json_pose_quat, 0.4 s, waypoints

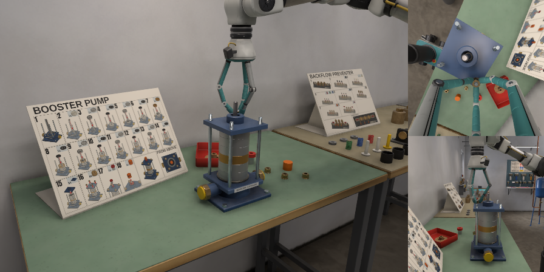R 531 157 230, 0 0 -100, 99 -11 0, 13, tips 0 -13 198, 11 8 198, -11 7 198. Camera -149 811 458, 75 -58 -31, -61 -79 1
{"arm": {"position": [0.531, 0.157, 0.230], "rotation": [0.001, 0.745, 0.668, -0.001], "gripper": 0.013, "thumb": [0.000, -0.013, 0.198], "index": [0.011, 0.008, 0.198], "middle": [-0.011, 0.007, 0.198]}}

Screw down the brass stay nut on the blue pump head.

{"arm": {"position": [0.531, 0.158, 0.231], "rotation": [-0.001, 0.980, 0.198, -0.002], "gripper": 0.000, "thumb": [0.000, 0.000, 0.195], "index": [-0.004, -0.004, 0.192], "middle": [0.005, -0.003, 0.192]}}
